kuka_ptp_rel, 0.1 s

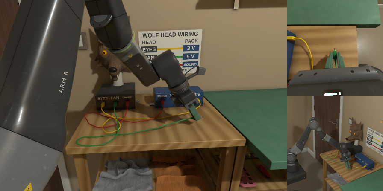R joints 29 41 86 -38 41 82, 506 -412 47, 5 -49 -87, -99 -10 0, 12. Torso joints 372. Camera -75 -206 347, 94 -3 -34, -4 -100 -3

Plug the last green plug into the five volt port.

PTP_REL {A1 0.29, A2 -0.56, A3 -0.69, A4 1.93, A5 -1.36, A6 -6.33}
GRIP(0.0)
